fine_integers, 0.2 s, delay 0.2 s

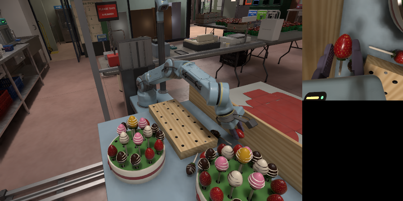R 794 130 98, 30 36 -88, 41 -88 -22, 35. Base. Camera 1153 -314 556, -83 26 -50, 34 94 -7
79351,12969,9767,-27313,-5387,-5309,3525,0,0,0

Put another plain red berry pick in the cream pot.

77279,8025,17085,-25202,-7420,-8727,3438,4,-9,0
